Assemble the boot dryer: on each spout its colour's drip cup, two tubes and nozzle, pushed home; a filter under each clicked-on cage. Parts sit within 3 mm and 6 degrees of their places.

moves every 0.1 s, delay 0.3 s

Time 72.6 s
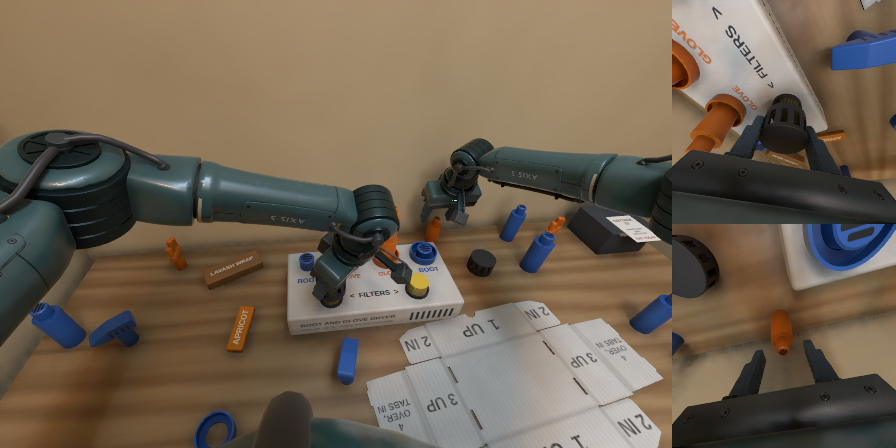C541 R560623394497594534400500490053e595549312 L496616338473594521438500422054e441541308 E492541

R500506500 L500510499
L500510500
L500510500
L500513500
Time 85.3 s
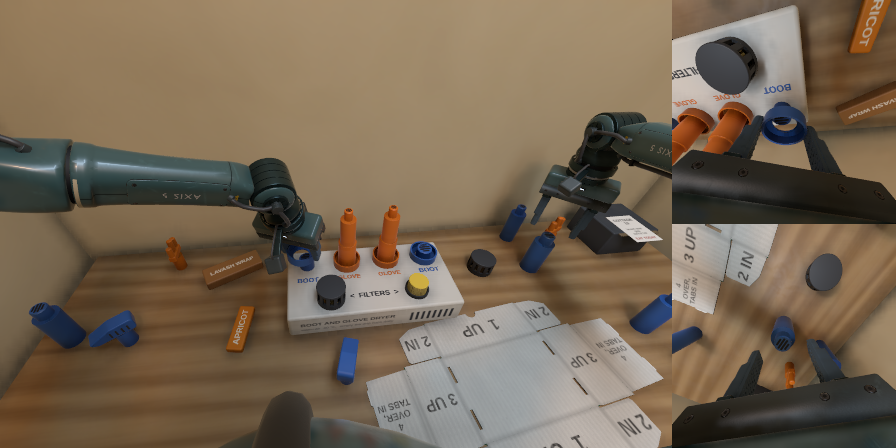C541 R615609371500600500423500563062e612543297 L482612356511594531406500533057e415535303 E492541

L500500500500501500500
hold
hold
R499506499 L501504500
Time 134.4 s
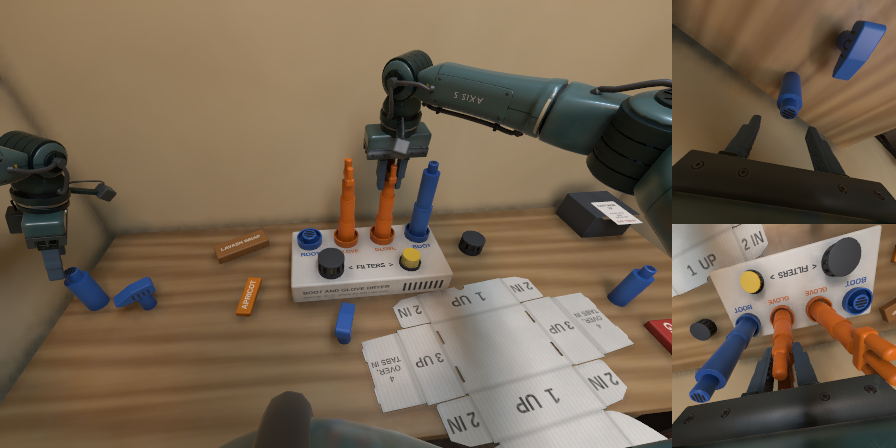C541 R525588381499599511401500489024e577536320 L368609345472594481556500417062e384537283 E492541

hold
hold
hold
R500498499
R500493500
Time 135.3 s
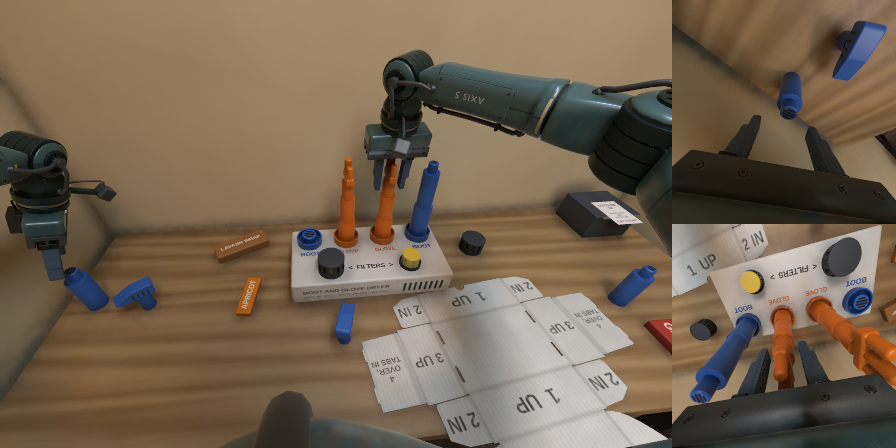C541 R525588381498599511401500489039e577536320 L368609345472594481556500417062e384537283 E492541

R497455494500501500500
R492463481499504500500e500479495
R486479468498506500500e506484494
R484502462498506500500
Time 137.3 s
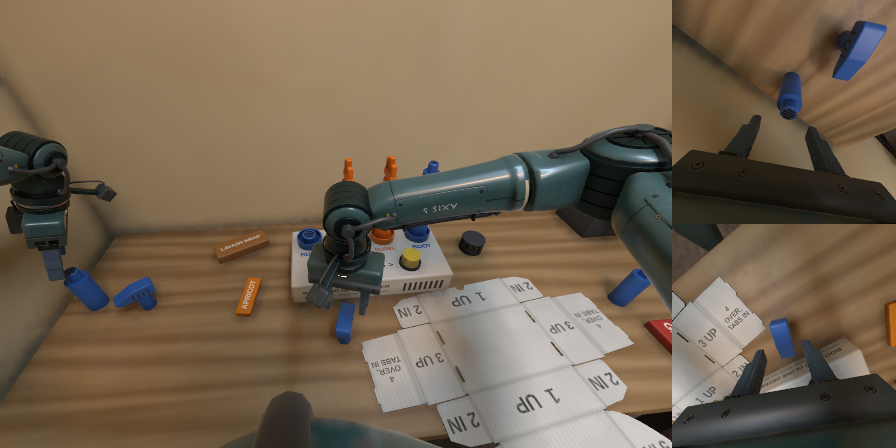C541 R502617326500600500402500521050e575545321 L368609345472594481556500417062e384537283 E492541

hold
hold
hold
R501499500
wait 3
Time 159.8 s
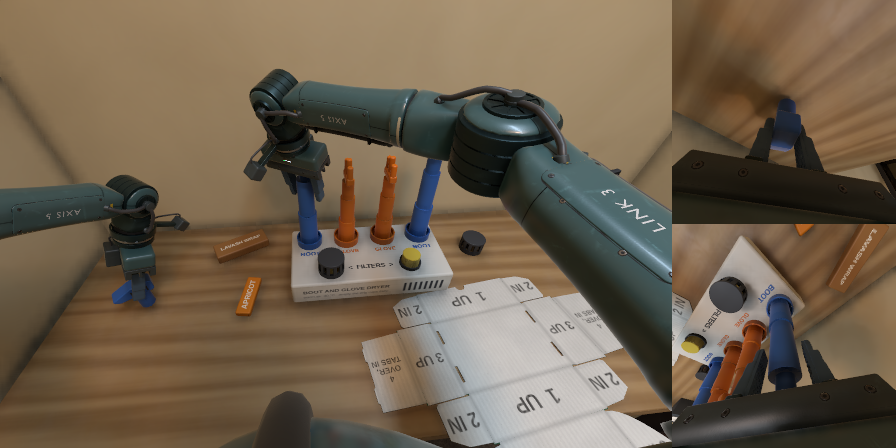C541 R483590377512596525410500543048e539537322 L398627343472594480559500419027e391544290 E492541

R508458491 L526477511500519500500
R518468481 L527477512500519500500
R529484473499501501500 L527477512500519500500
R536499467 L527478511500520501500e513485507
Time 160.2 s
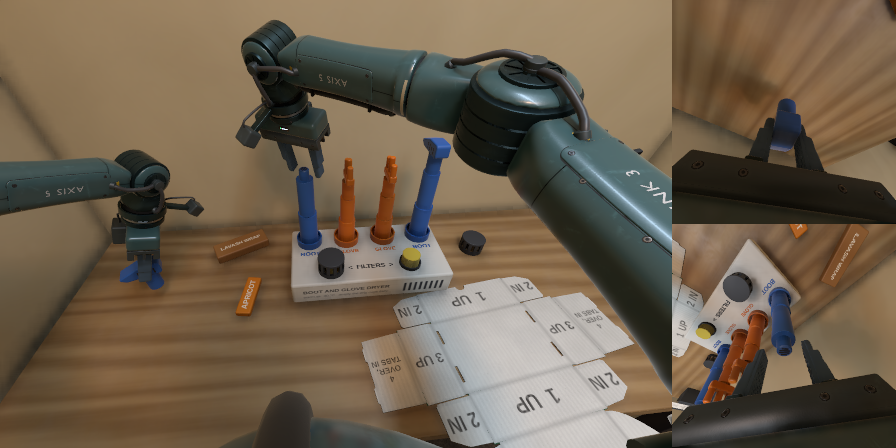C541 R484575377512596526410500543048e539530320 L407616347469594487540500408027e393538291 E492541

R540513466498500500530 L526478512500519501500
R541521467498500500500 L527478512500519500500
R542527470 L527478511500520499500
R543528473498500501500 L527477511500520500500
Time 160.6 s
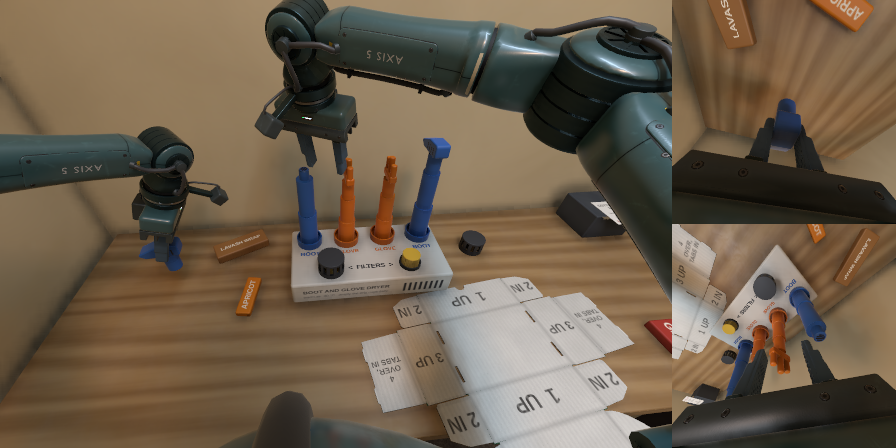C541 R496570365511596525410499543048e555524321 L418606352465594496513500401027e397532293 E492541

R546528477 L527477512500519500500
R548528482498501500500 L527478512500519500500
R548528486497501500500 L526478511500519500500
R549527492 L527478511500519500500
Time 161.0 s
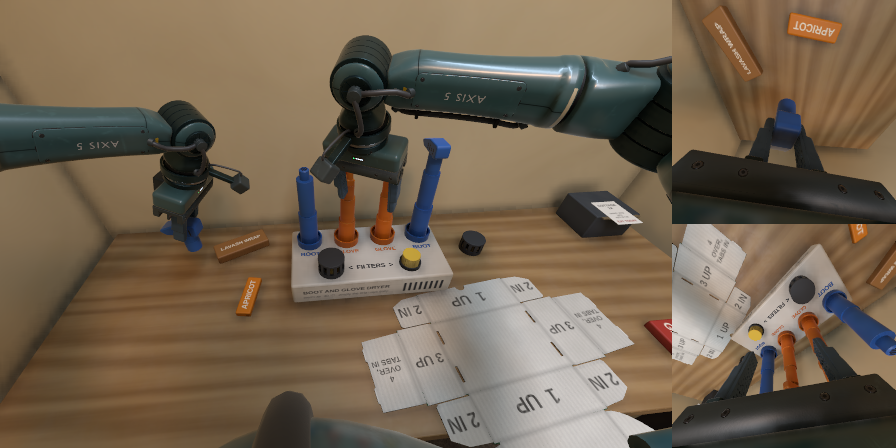C541 R514580353510597524410499543078e577528318 L429597357466594506484500401027e402527295 E492541

R550527498498500500500 L527477512500519500500
R550527504498500500500 L528477512500520500500
R549526511e530510476 L528478511500520500500
R547526517498500501500 L528478511500519500500
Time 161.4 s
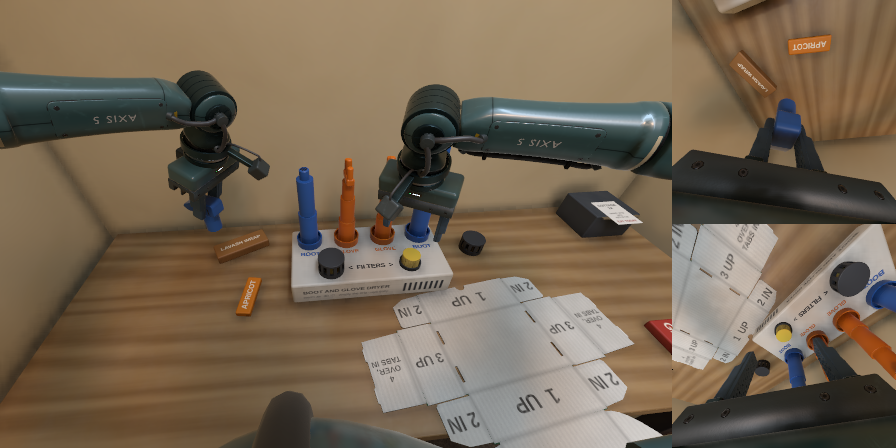C541 R534591348510597521410500543078e596535310 L440588361469594515458500409027e408523297 E492541

R545525522 L528478511500519500500
R543526526499501500500 L528478511500519500500
R541526530499501500500 L528478511500519500500
R538526533 L528477511501520500500
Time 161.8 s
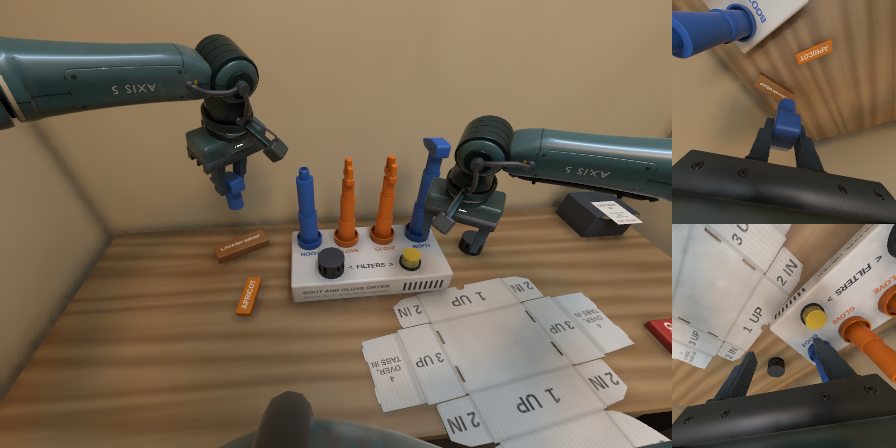C541 R554602353509598519410500543078e609540301 L452578366474594523434500425027e414520299 E492541

R535526535499500500500 L527478511501519500500
R533526537 L528478511500519500500
R530525537 L529481511500520500500
R526523537500500500500 L529485510500520500500
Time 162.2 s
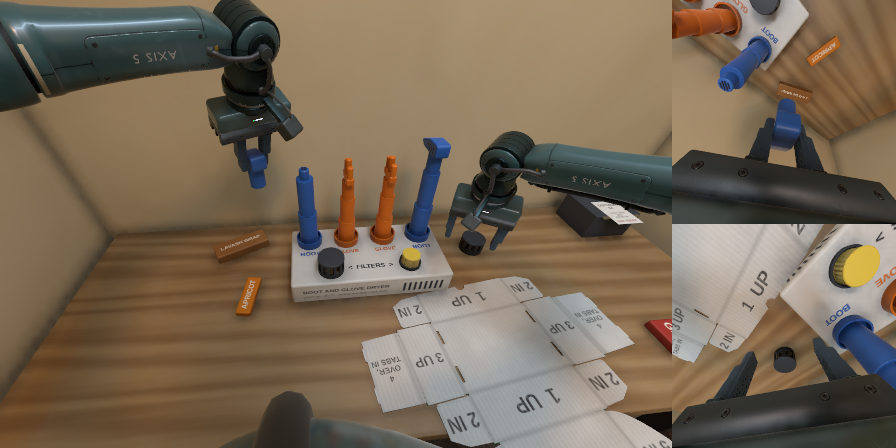C541 R570613366508598517410500544078e611544298 L464569370482594530415500447027e420517300 E492541

R519518531 L527492510500519500500
R512512522500500500500 L525500509500517500500
R506507513 L521504508501514500500
R502502505 L514504505501510500500
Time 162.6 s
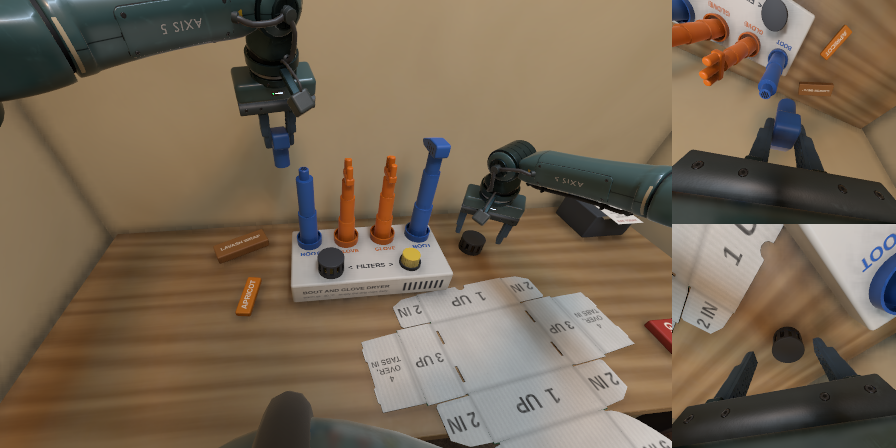C541 R583623382508598516410500544078e605550304 L476561375490594533404500472027e428516301 E492541

L508503502500506500500
L503501501
hold
hold
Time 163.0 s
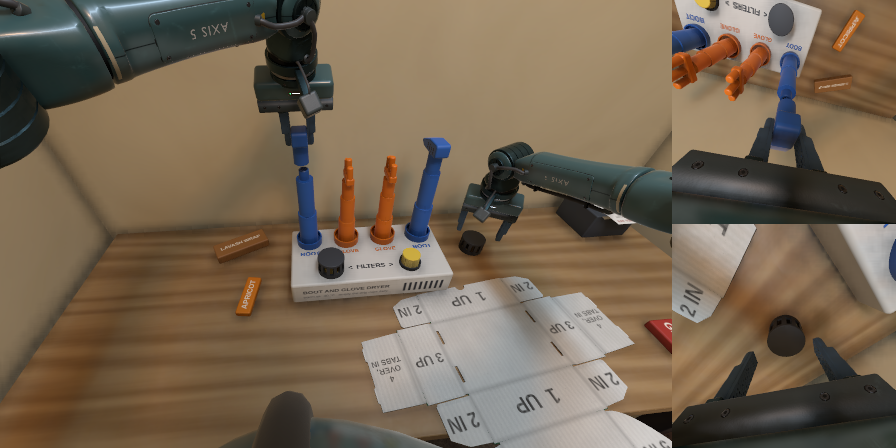C541 R585626386508598516410500544078e601552308 L483562377497594535400500491027e434518303 E492541

hold
R498506502 L500505500
R497513504 L499509500
R498521503 L499511500
R500524501 L499510500
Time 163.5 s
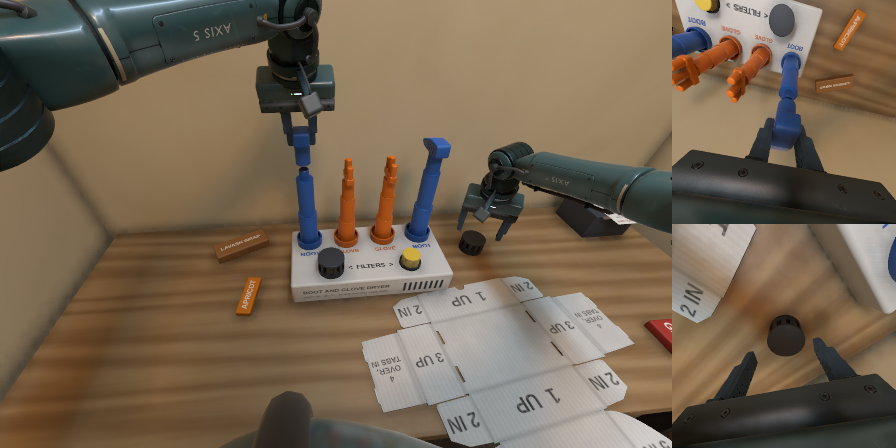C541 R585626386508598516410500544078e601552308 L484563378497594535400500491027e435519303 E492541

R500520500 L500509500
R500513500 L500509500
L500509500
L500508500
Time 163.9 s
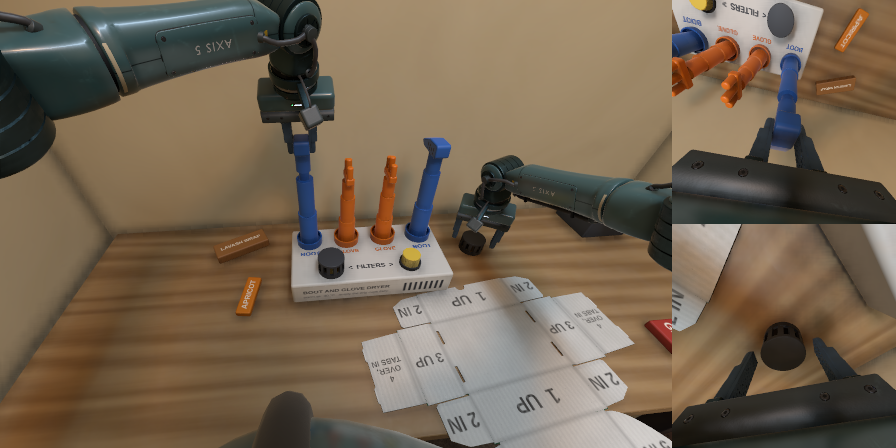C541 R584634387508598516410500544078e598556309 L484567378497594535400500491027e434520304 E492541

R500500500 L500508500
L500508500
hold
L500505500
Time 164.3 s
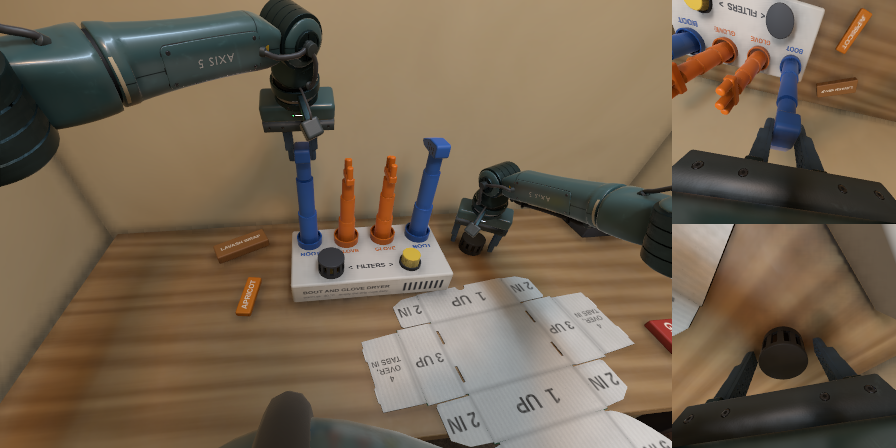C541 R584636387508598516410500544078e597558309 L484571378497594535400500491027e433522304 E492541

R500501500500500500467
hold
hold
hold
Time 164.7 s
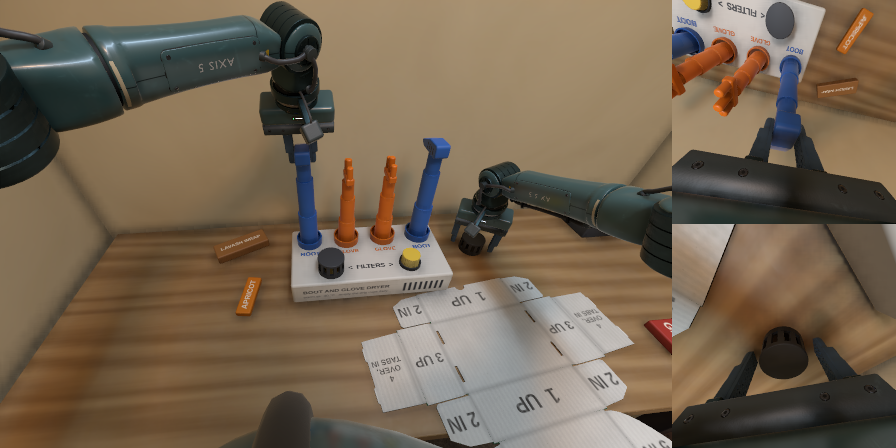C541 R584636387508598516410500544078e597558310 L484571378497594535400500491027e433523304 E492541

R500500501
hold
hold
hold
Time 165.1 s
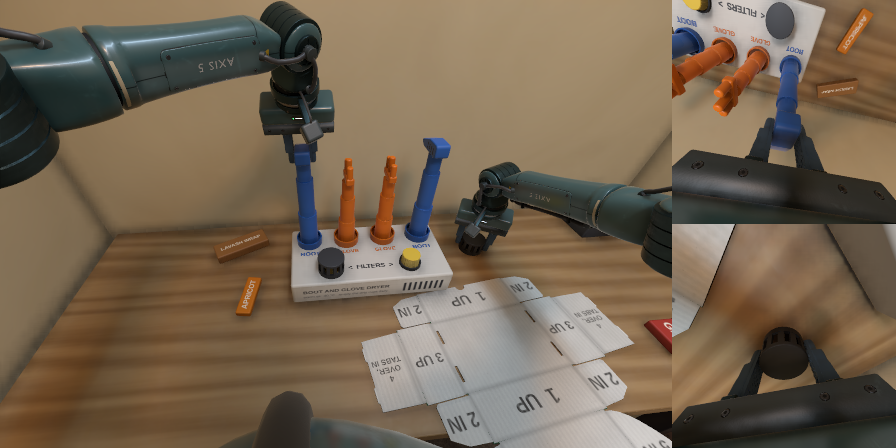C541 R584637387508598516410500544055e597558310 L484571378497594535400500491027e433523304 E492541

L500505500500500500515
hold
hold
hold
R501496499 L501495500
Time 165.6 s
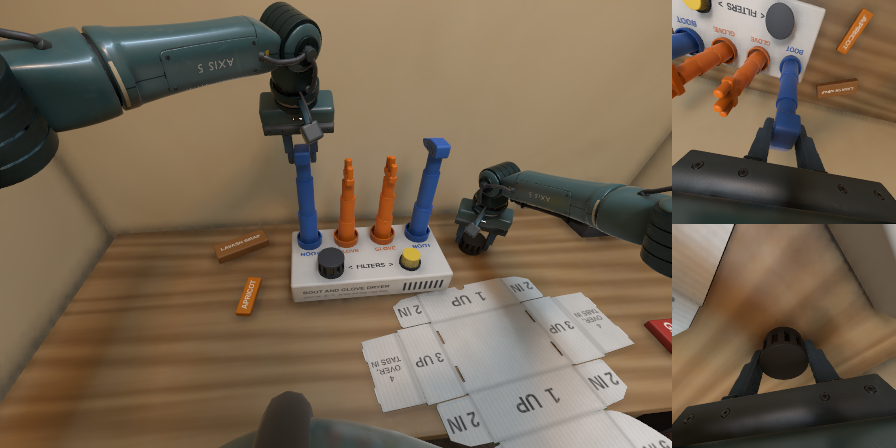C541 R584636387508598516410500544055e597558310 L484572377497594535400500491034e433523304 E492541

R501489498 L500489500
R497480492e512485494 L500481500
R491472482 L500473500
R485470472 L500472499
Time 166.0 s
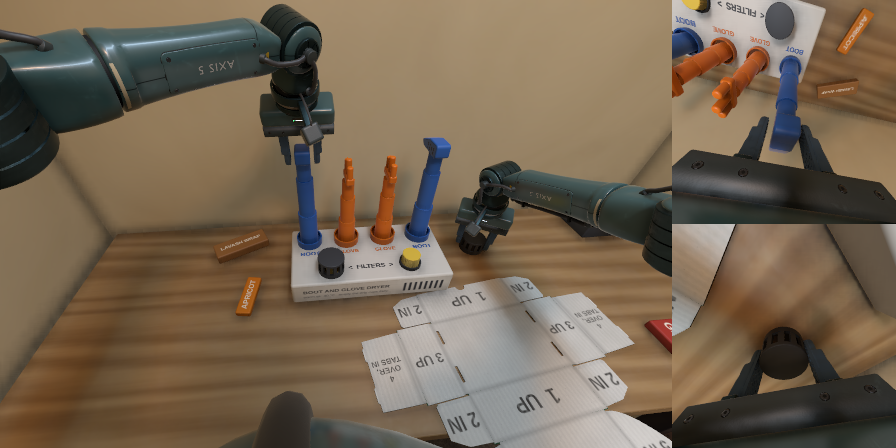C541 R585635387508598516410500544055e597557309 L484571378497594535400500491042e433523304 E492541

R480472465 L500478499
R474474464 L500486500
R469474465 L500494500
R463475470
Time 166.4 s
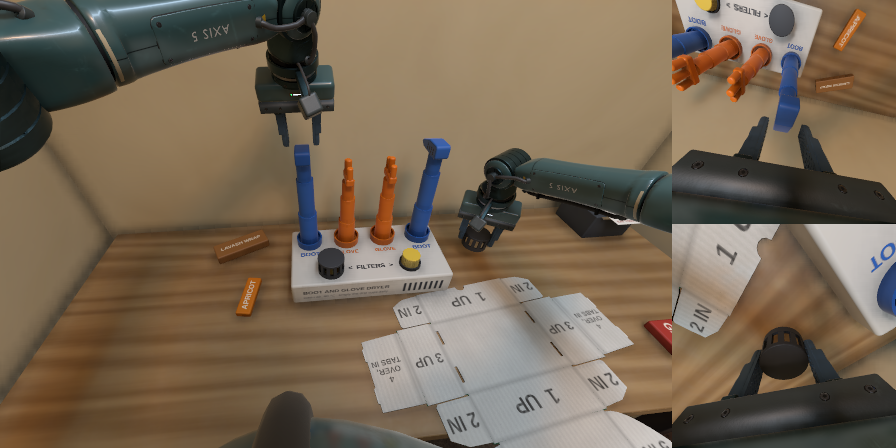C541 R580625378508598517410500544055e604551305 L484562377497594535400500491042e434519303 E492541

R459477475500499500500
R455479480 L500500501
R451481486e484491515
R451489493e478493520
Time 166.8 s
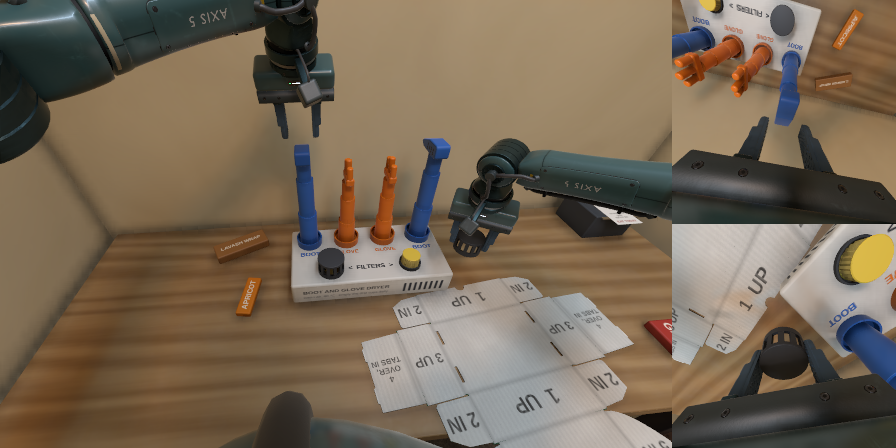C541 R567614365508598517410500544055e610546299 L484559377497594535400500491042e435518303 E492541

R454500497e473497522
R463508500 Le500498498
R475508502
R486504502500499501500
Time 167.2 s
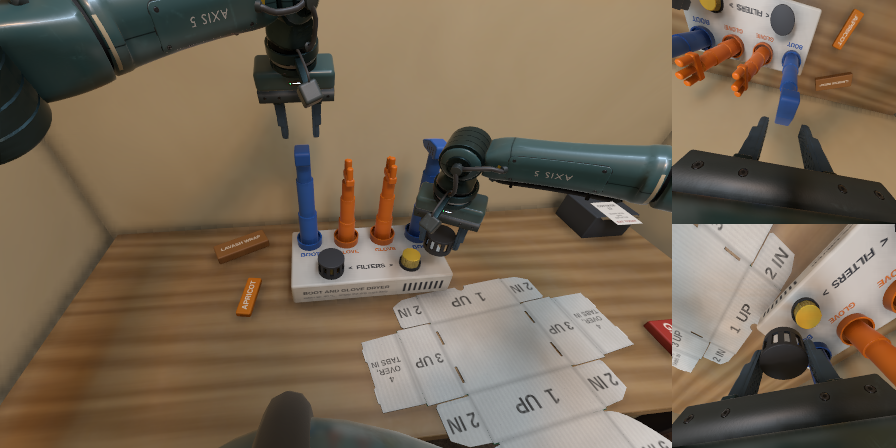C541 R547608359508598517410500543055e604543305 L484559378497594535400500491042e435518303 E492541

R495502501
R499501500
hold
hold
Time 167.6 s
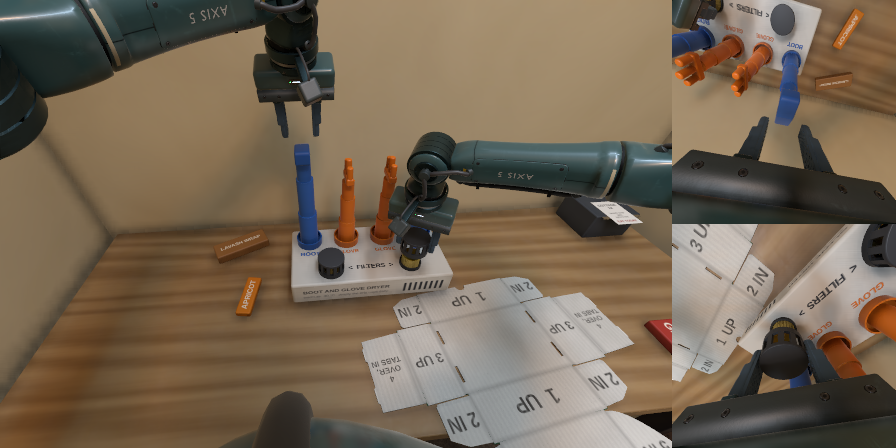C541 R538610360508598516410500543055e596543311 L484559378497594535400500491042e436517302 E492541

R500504500
R501509500
R501513500
R500513500
R500513501
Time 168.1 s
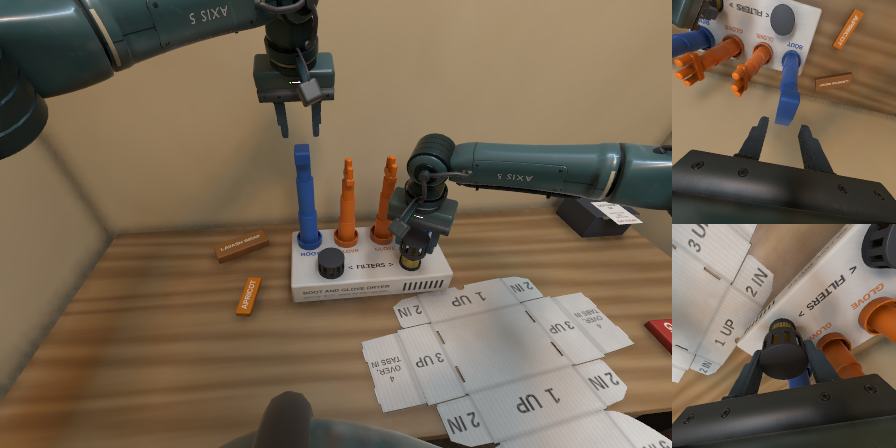C541 R538611360508598516409500543055e596543311 L484559378497594535400500491042e436517302 E492541

R500513501
R500512500
R500510500
R500510500
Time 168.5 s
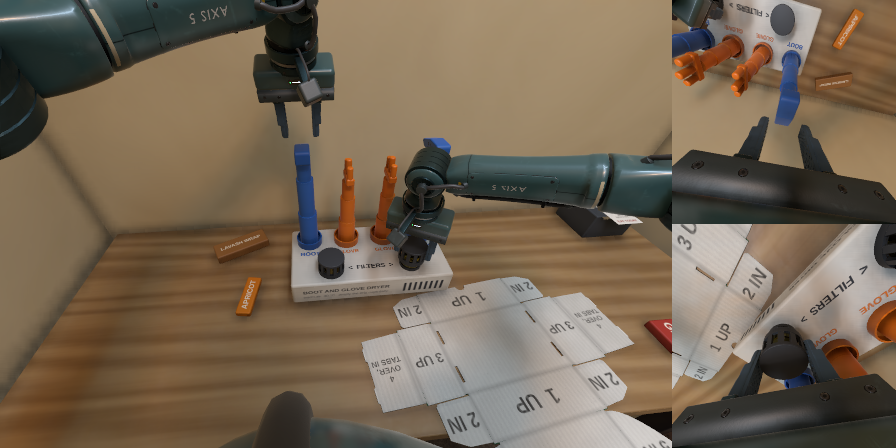C541 R538617360508598516410500543055e596546311 L484559378497594535400500491042e436517302 E492541

R500511500
R500510499
R500513499
R500515499
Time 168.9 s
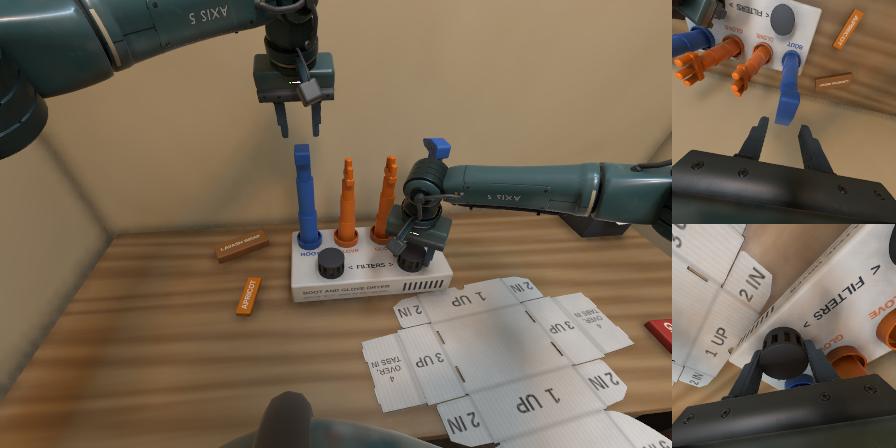C541 R538621360508598516410500543055e595548312 L484559378497594535400500491042e436517303 E492541

R500517500
R500518499
hold
hold
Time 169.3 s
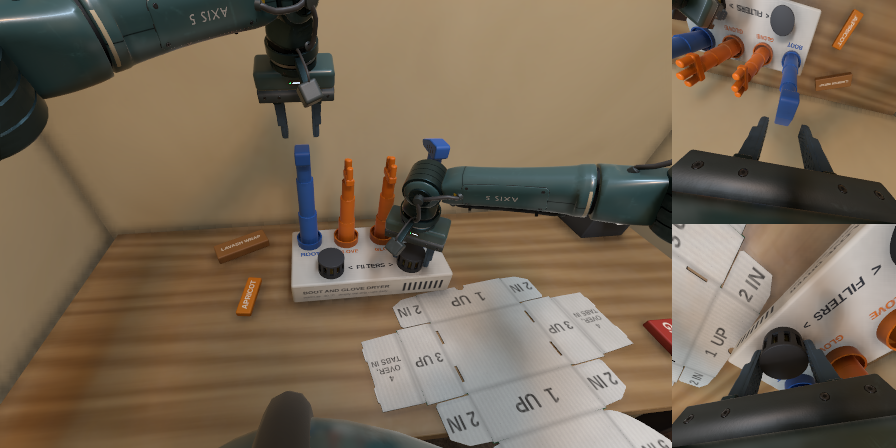C541 R538621361508598517410500543055e595548313 L484559378497594535400500491042e436517303 E492541

R500511499
R500505500
R500500500
R500497500
R500496500
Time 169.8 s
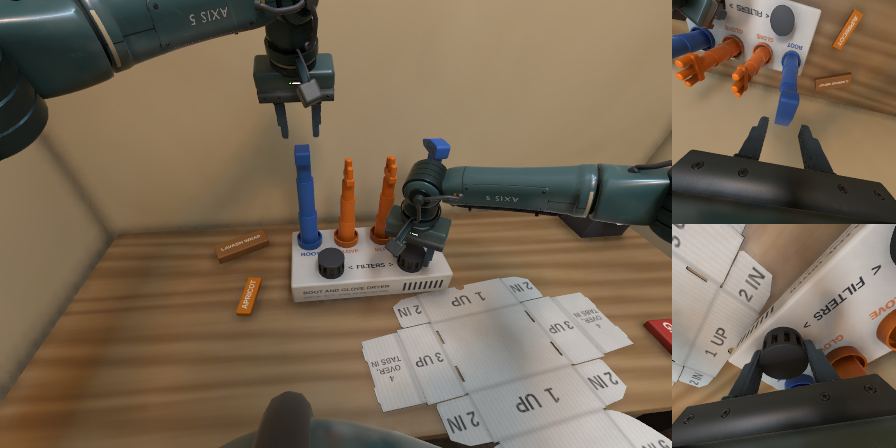C541 R538621360508598517410500543055e595548312 L484559378497594535400500491042e436517303 E492541

hold
hold
R500496500500500500515 L500500499
hold
hold
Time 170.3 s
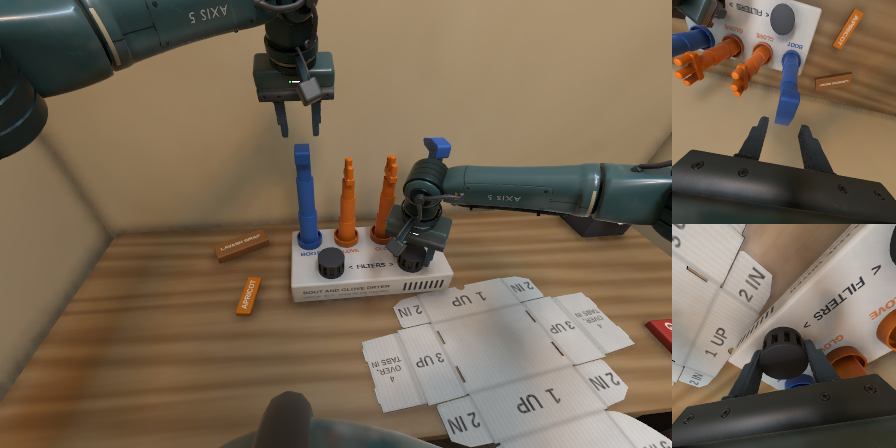C541 R538621360508598517410500543055e595548311 L484559378497594535400500491042e436517302 E492541

hold
R500500499
R501498499
R501490500
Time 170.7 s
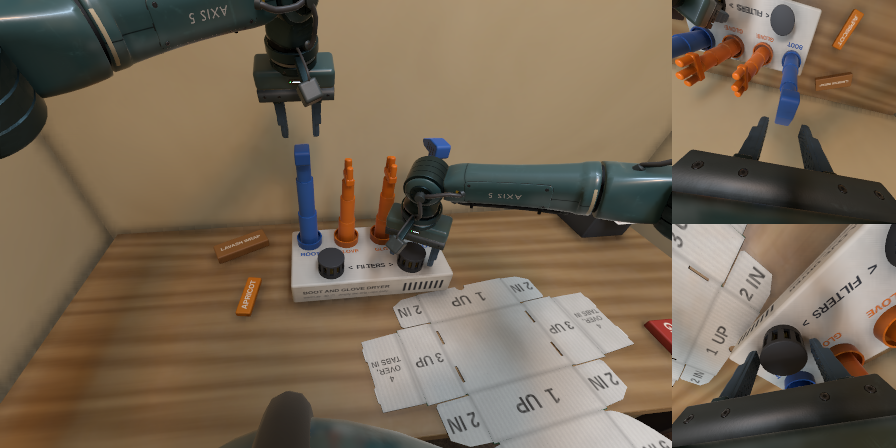C541 R538620360508598517410500543070e595548312 L484559377497594535400500491042e436517303 E492541

R501481500
R501473493
R502470482
R503473471
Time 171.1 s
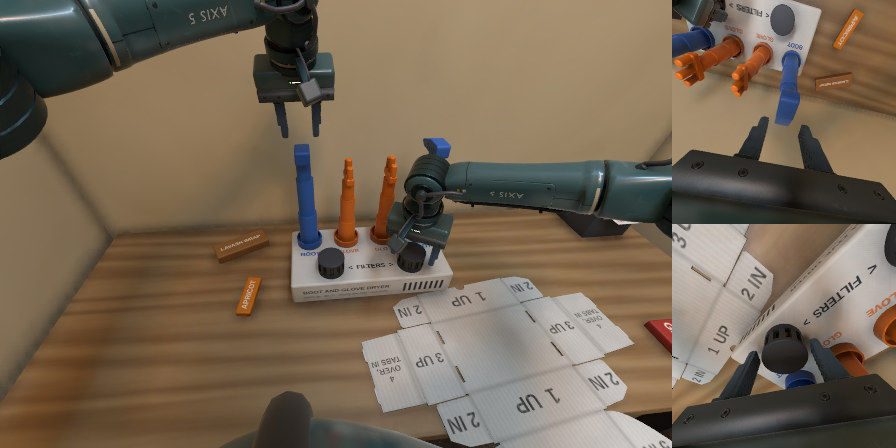C541 R538618360508598517410500543070e596547311 L484559377497594535400500491042e435517302 E492541

R505478465
R505485468
R503490477
R502495487
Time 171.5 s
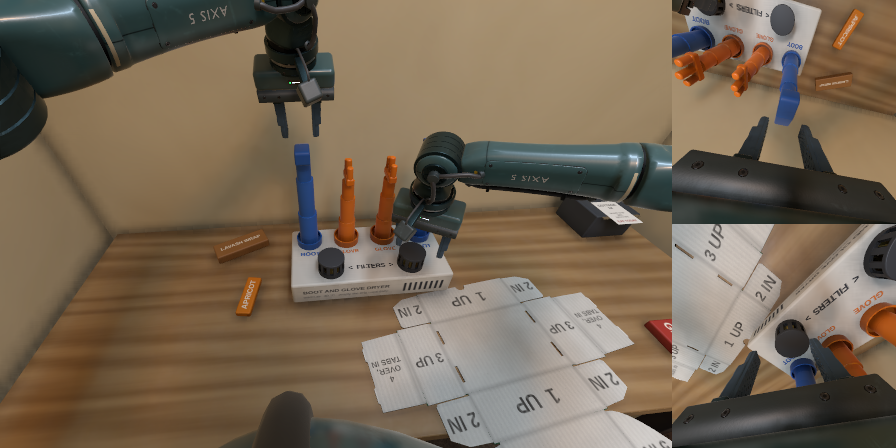C541 R539607353508598517409500542070e600542308 L484559377497594535400500491042e436517302 E492541

hold
R500500499
R500500500
hold
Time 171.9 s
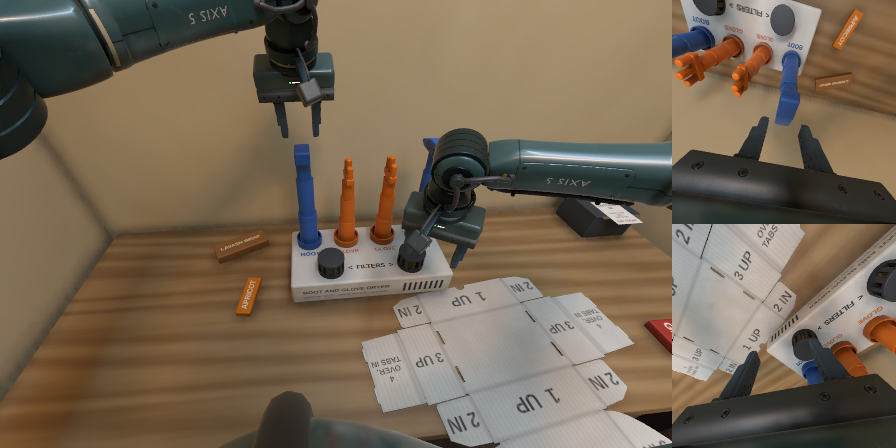C541 R541602343508598517409500542070e605540304 L484559378497594535400500491042e435517302 E492541

R504500499 L499499497500500500528
R510499498 L498496491
R520497495 L495492480
R532495492 L492487468
R542493490e530498466 L490485460
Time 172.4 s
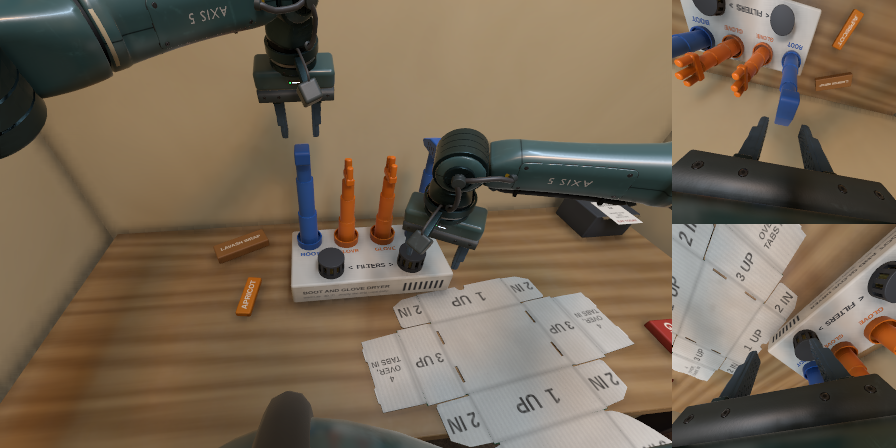C541 R541602342508598517409500543070e606540304 L484559377497594535400500491044e435516302 E492541

R547493489e530498461 L490484459
R547493489 L492487465
R543494489 L494491477
R534495492 L497496487
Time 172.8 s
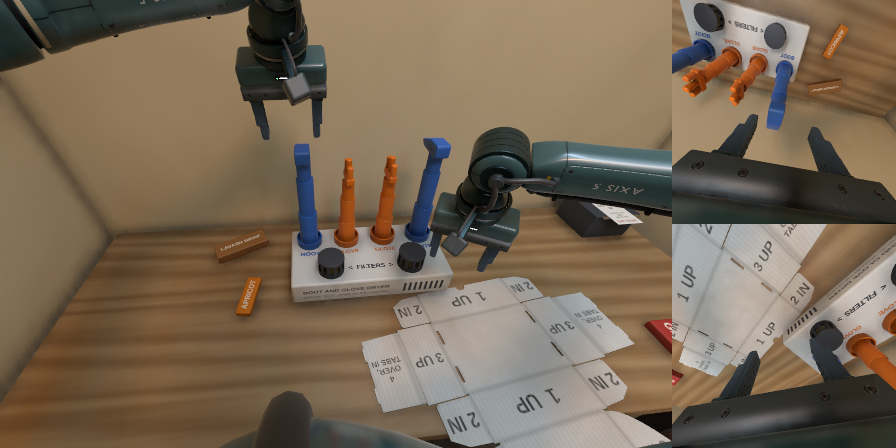C541 R554600340508598517409500542070e615540294 L481554366497593535400500491070e424511298 E492541

R523497495
R512498497 L500500499
hold
hold
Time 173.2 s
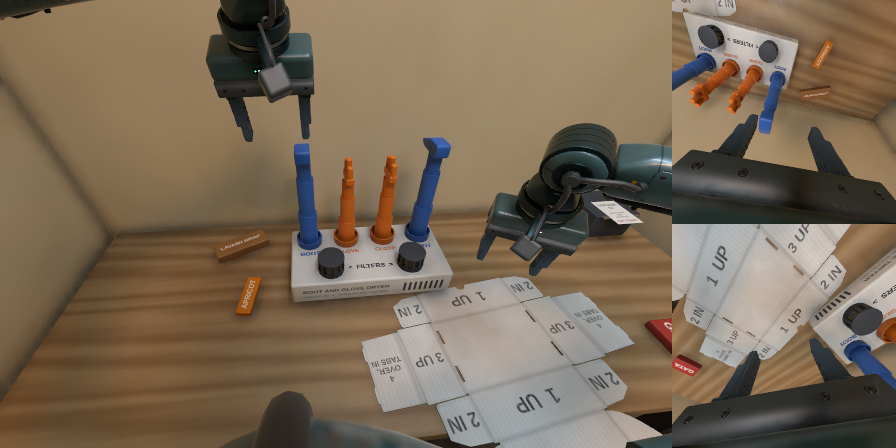C541 R571597335508598517409500542070e625541278 L478550355497593535400500491070e417507294 E492541

hold
hold
hold
hold
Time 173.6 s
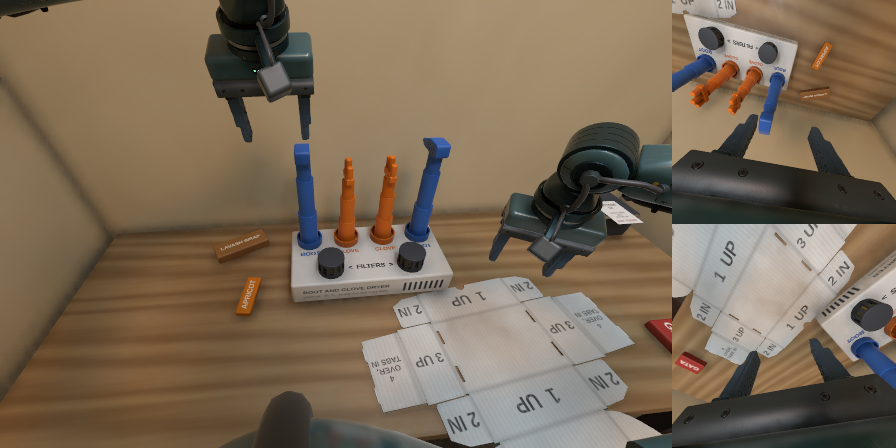C541 R574596335508598517409500542070e626542275 L478550354497594535400500491070e417507294 E492541

hold
hold
hold
hold
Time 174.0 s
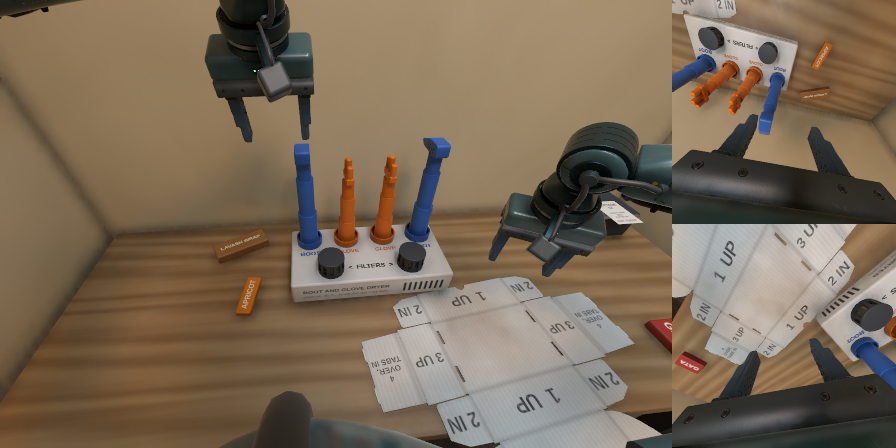C541 R574596335508598517409500543070e626542275 L478550354497594535400500491070e417507294 E492541

hold
hold
hold
hold
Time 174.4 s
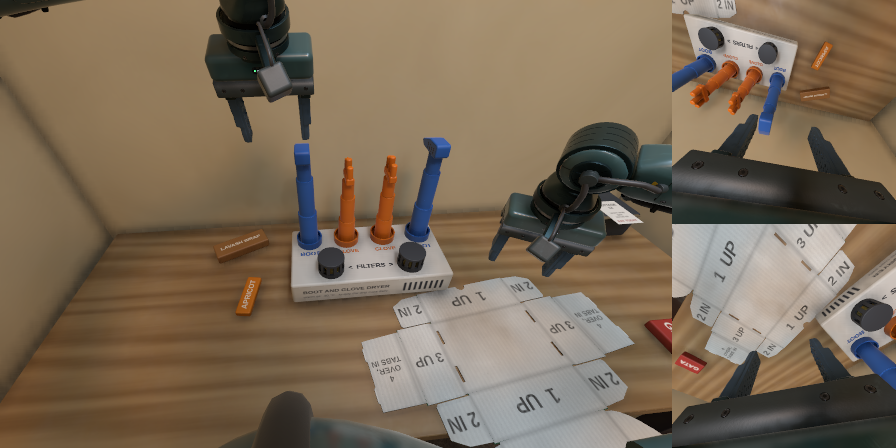C541 R574596335508598517409500543070e626542275 L478550354497594535400500491070e417507294 E492541

done
